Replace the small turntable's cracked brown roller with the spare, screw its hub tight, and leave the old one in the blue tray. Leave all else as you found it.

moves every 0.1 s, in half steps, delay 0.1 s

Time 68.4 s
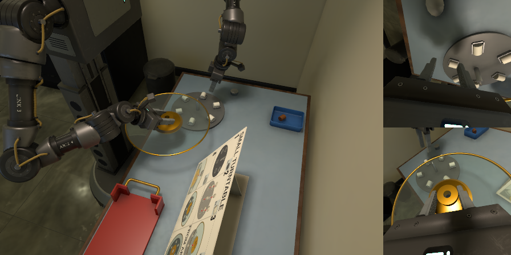C548 R476688435563560549562500421048e378656361 L520703494478597513475507403052e535600533

R555492581 L568508516494466480500
R555492584 L570510517493464479500
R555492581 L567512517493464479500
R557492582 L567510517493466479500
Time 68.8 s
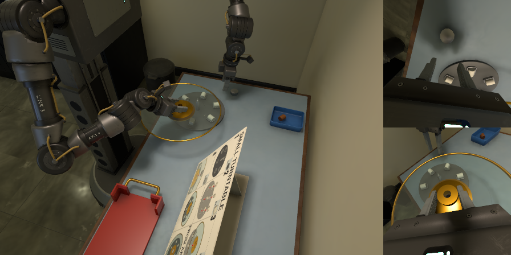C548 R487689451563560549562500421048e394666375 L533705497489599504500504400052e535600542

R555492581 L557510513495472482500
R554492580 L543508510497478486500
R547492570e551516571 L524504507497486492500
R535492553 L509500503
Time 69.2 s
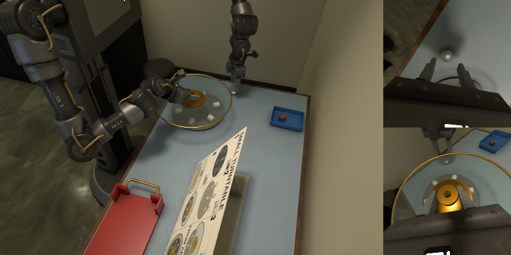C548 R500689468563560550562500421048e410672393 L544707499499600500519500402052e535602548

R518492531
hold
hold
hold
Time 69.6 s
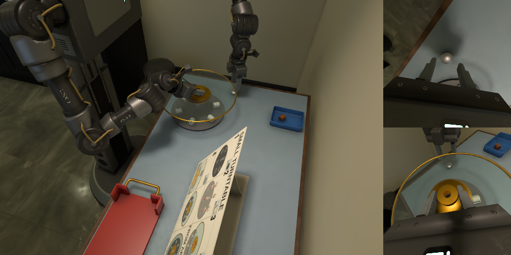C548 R503689472563560550562500421048e413673397 L545707499500600499520499402052e535602548

hold
hold
R497512500
R497530500 L497502500
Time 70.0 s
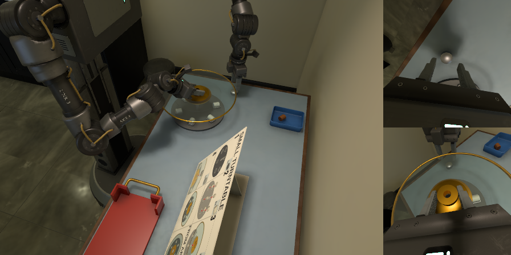C548 R503689472563560550562500421048e413673397 L545707499500600499520499402052e535602548

R496546499 L497520500
R496542499 L496538501
R496542499 L497546503
R496540499 L496544501
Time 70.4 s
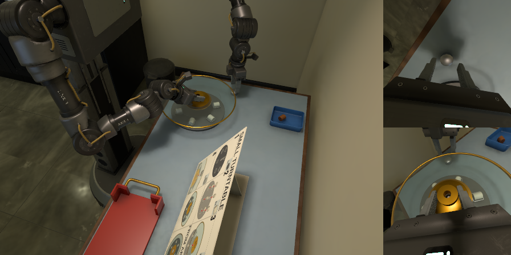C548 R503698472563559550562500421048e409674398 L544712499500600499520499402052e534604548

R499530501 L499534501
R497520500 L499524501
R497506500 L499512501
R497500500 L497508500
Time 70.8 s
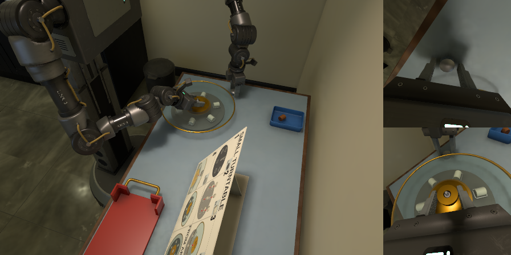C548 R503705472563559550562500421048e407675399 L544719500500600500520500402052e533610546

hold
hold
L500498500
L500498500500500500471
hold
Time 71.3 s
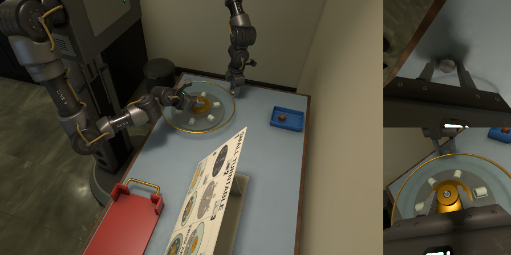C548 R503705472563559550562500421048e407675399 L544719500500600499520499402052e533610546

hold
hold
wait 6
L499496499
hold
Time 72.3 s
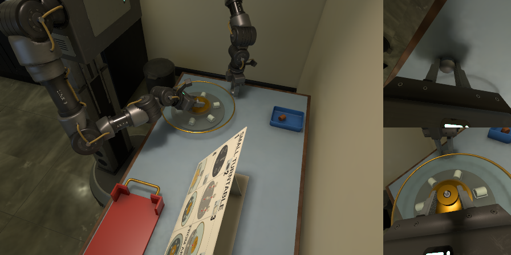C548 R503705472563559550562500421048e407675399 L544719500500600499520500402034e533610546

hold
hold
R499502501500500500518
hold
hold
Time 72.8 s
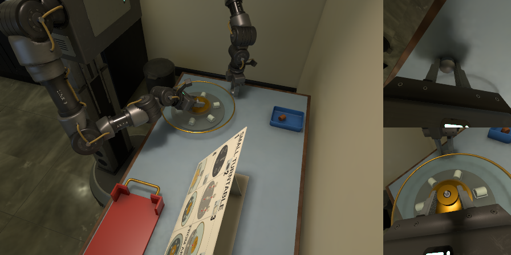C548 R503705472563559550562500421048e407675399 L544719499500600499520500402034e533610546

hold
R499500499 L500496500
R496484496 L499480499e506482497
R490464490 L499458496500498500500
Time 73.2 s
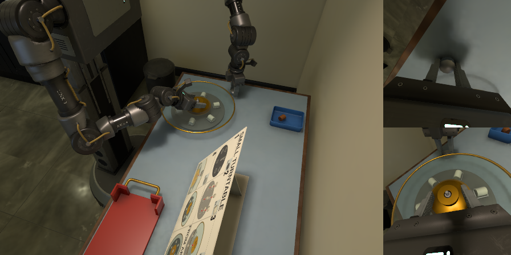C548 R503705472563559550562500421066e407675399 L544719499500600499520499402034e533609546

R470452474e482494472 L495430485500494500500
R445452456e462492453 L492410470501488501500
R425462442e442488436 L486406445501482501500
R417472434e431480428 L480414425501476501500
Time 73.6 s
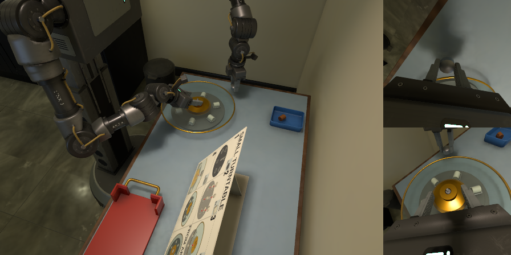C548 R498697468563559550562500421066e403674394 L543707497500600499523499403034e535602546

R412484430e421474427 L473430407500476500500
R414490431e414468428 L467444402500476500500
R412494432e408460431 L449458403500476500500
R414496431e403452434 L429470418500474500500
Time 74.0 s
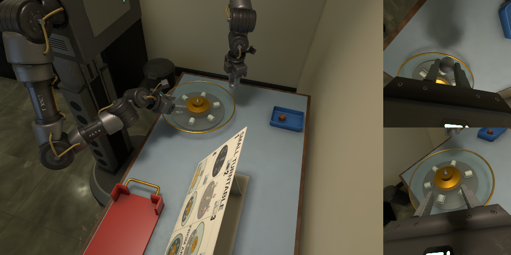C548 R481693455563559550562500421066e388670380 L539693481500600500538500408034e536595534

R412500432e400446440 L405486442500476500500
R415504435e403440445 L390502470500476500500e491508455
R428504445e417444456 L384514494500476500500e492508462
R447504457 L387522511501476501500e491516469
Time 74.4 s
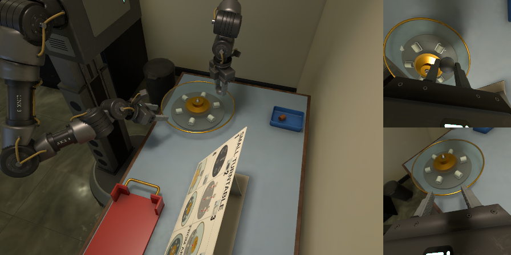C548 R464693442563559550562500421066e369659368 L522690468500600500553500415034e534596522

R471504478 L406522515500480503500e491524478
L427516513500484503500e491516478
R500500500 L458508506500490500500e495500482
L483504503
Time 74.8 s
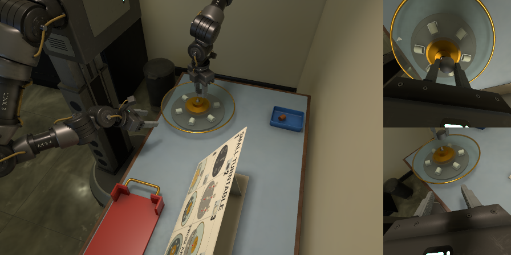C548 R457694436563559550562500421066e360653364 L503693470500600500565500424034e532599517

hold
hold
hold
hold
hold
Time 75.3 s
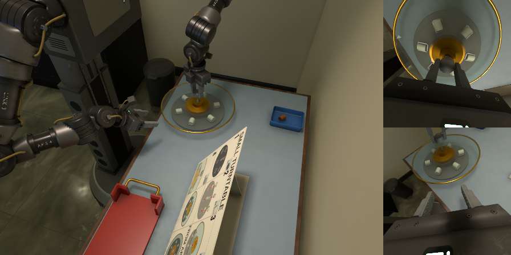C548 R457694436563559550562500421066e360653364 L501694470500600500566500425034e531599515

L501500501
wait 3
L500518500
L500536500
L499542501
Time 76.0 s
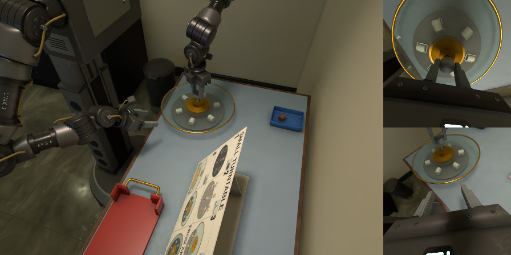C548 R457694436563559550562500421066e360653364 L501696471500600500566500425034e531599515

L500530500
L500518500
L500510500
hold
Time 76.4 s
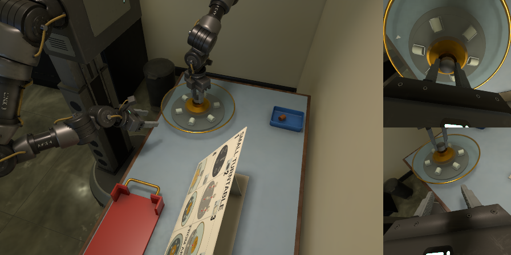C548 R457694436563559550562500421066e360653364 L501702470500600500566500425034e530605515

hold
hold
L500502500500542500500
L500502500500584500500
L500502500500612500500e501478487
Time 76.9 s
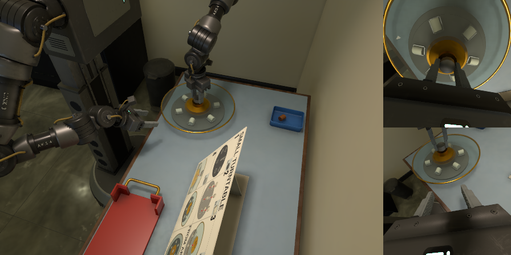C548 R457694436563559550562500421066e360653364 L501702470500600500560500420034e530605515

L500502500500614500500
L500502500500614500500
L500502500500614500500
L500502500500616500500e500474486
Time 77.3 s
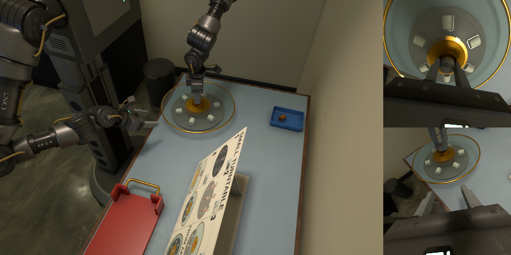C548 R457694436563559550562500421066e360653364 L501702471500600500480500402034e531600513

L500502500500614500500
L500502500500614500500
L500502500500614500500
L500502500500614500500
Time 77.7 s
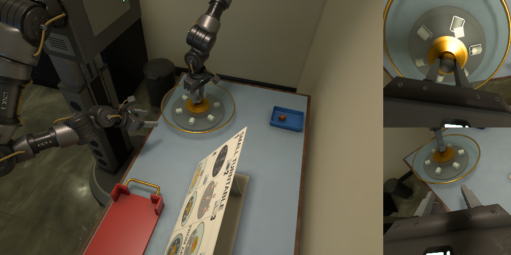C548 R457694436563559550562500421066e360653364 L501702471500600500418500443034e530595510

L500502500500614500500e500496497
L500502500500614500500
L500502500500612500500e500502500
L500502500500614500500e500502500
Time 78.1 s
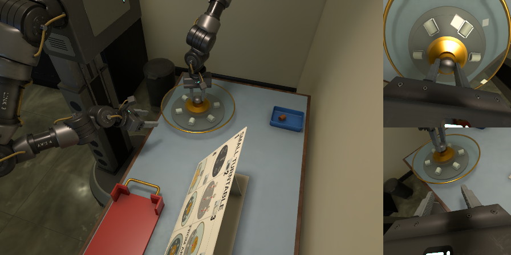C548 R457694436563559550562500421066e360653364 L501702471500600500400500507034e530594509

L500502500500612500500
L500502500500614500500e500506503
L500502500500614500500
L500502500500606500500
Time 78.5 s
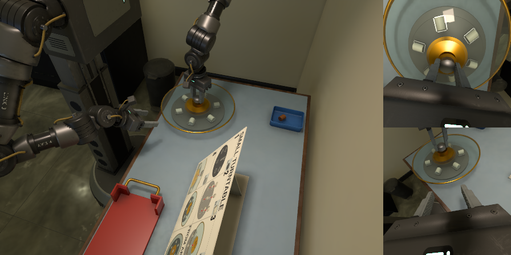C548 R457694436563559550562500421066e360653364 L501702471500600500433500574034e530594508

L500502500500594500500
L499502501500566500500
L499502501500540500510
L499502501499516501509
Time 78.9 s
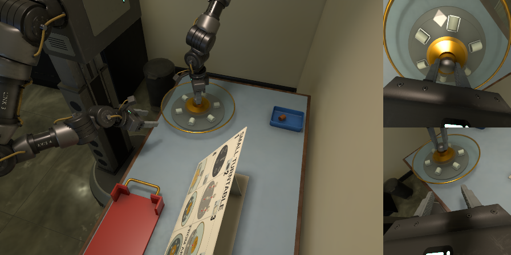C548 R457694436563559550562500421066e360653364 L501702471500600500492500600034e529592507

hold
L500502500500500500500
L499500499500492500500
L499500499500456500500
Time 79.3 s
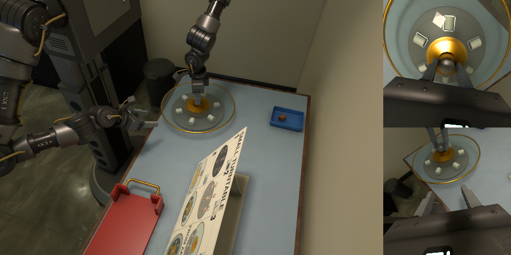C548 R457694436563559550562500421066e360653364 L501703471500600500496500600043e529592507

L500500500500414500500
L501500501500388500500
L501500501500382500500
L500500500500380500500
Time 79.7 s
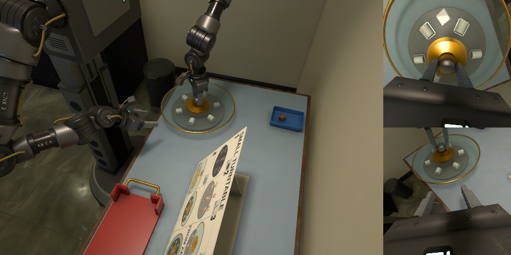C548 R457694436563559550562500421066e360653364 L501703471500600500443500582043e530597511

L500498500500380500500
L500498500500380500500e500520511
L500500500500382500500
L500500500500380500500
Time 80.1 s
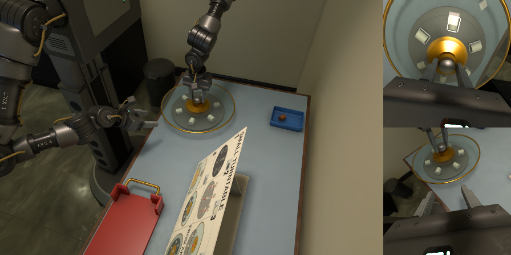C548 R457694436563559550562500421066e360653364 L501702471500600500403500526043e531600513

L500500500500380500500
L500500500500382500500
L499500501501380501500e497518506
L500500500501382501500
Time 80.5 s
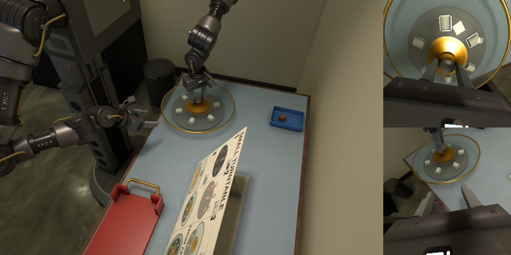C548 R457694436563559550562500421066e360653364 L501702471500600499415500447043e530605516

L500500500500382500500
L500500500500380500500e497516506
L500500500500382500500e500496497
L500500500500380500500
